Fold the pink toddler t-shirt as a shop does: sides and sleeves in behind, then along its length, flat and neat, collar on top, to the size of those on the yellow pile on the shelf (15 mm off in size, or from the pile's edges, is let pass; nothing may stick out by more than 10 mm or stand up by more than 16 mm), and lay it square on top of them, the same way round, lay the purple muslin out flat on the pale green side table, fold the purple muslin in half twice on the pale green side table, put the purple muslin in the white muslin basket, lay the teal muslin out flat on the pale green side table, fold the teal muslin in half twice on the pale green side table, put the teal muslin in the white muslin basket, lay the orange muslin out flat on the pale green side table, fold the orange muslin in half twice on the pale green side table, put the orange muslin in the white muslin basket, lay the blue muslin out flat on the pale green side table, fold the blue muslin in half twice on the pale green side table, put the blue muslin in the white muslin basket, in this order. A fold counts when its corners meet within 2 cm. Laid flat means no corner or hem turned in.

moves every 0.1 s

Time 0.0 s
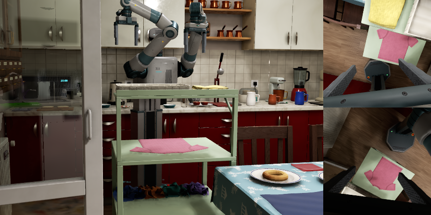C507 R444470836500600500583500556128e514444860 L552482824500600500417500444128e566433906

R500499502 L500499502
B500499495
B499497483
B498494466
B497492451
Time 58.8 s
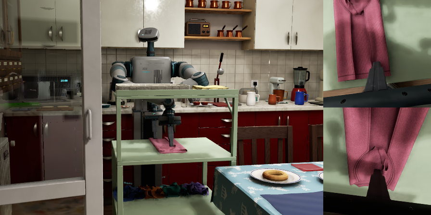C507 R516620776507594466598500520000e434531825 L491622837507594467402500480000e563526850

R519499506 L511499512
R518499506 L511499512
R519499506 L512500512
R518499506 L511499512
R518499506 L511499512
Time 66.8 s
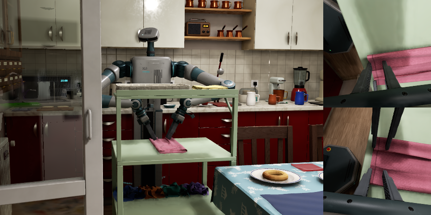C507 R490623839545589510520500402032e376553843 L511623843455589491520500402032e615541885

R500502501
L500501501
hold
L500501501
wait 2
R499503501500500500492 L500501500500500500492
hold
R499502500500500501492
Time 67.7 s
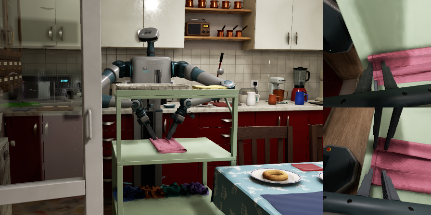C507 R490623839545589510520500402018e376553843 L511623843455589491520500402024e615541885

L500502501500500500492
R500502500500500501492
R499503501 L500501501500499500492
R499503501500500500496
L500501501500500499496
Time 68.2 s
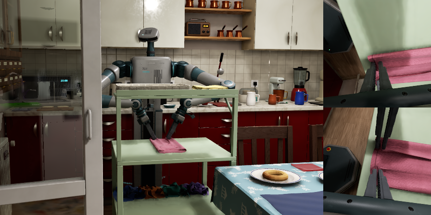C507 R490623839545589510520500402005e376553843 L511623843455589491520500402004e615542885

R499502501500500500497 L500502501
L500502501500500499497
R499503501
hold
L500501501500500500500
hold
hold
L500502501
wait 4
L500501501
hold
hold
hold
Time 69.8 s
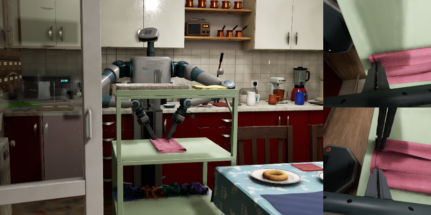C507 R490623839545589509520500402004e376553843 L511623843455589491520500402003e615542885

R498500507500500502500 L499499506
R497497514 L498497512
R495497524 L495497522
R494497531 L493497531
R492498536 L492498536
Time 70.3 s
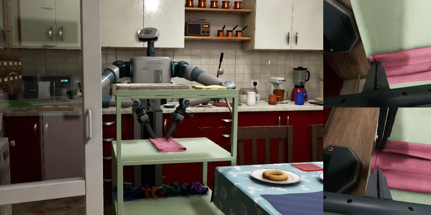C507 R488622846544589509520500402004e375553843 L510622850456589491520500402003e616542886

R492498538 L492499538
R492499538 L492499538500500500500e503508508
R493499537 L492500538
R493499538 L492500538
R492499538e496508508 L492499538
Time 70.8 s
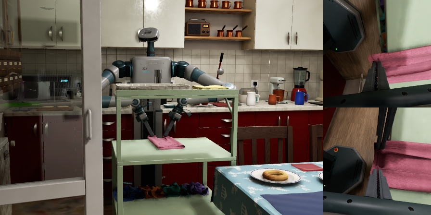C507 R485622861544589509520500402004e372557847 L506622865456589491520500402003e617547890

R492499538e496509508 L492499537
R492499538e497509508 L492499537
R492499538e498512509 L492499537
R493498535e499511508 L493497535
R495489523e501503502 L495489524
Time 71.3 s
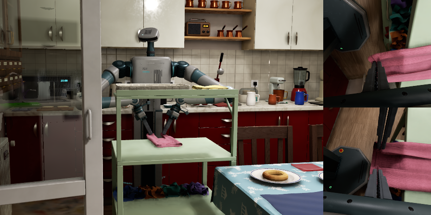C507 R482622875544589509520500402004e370562851 L504622879456589491520500402003e617553894

R498478509e503492494 L498478510
R501469497e505483487 L500469498
R502466492e505479485 L502466492
R503467488500500500500e505478485 L503467488
R503470486e504478486 L503470485
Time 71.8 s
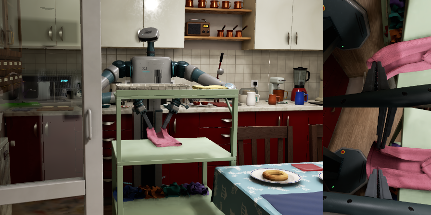C507 R483610873544589509520500402004e371556847 L504610878456589491520500402003e618547891

R504472484 L503472483
R504473482 L503473482
R504473482 L503473482
R505474481 L504474481
R505477479 L504477479e502475493
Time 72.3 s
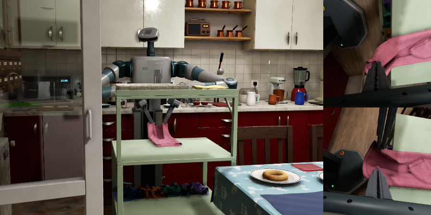C507 R484599866544589509520500402004e372548842 L505599870456589491520500402003e619537887

R505481476 L505481476
R505484475 L505483474
R506485473 L506484473
R506485473 L506484473
R506485473 L506486474
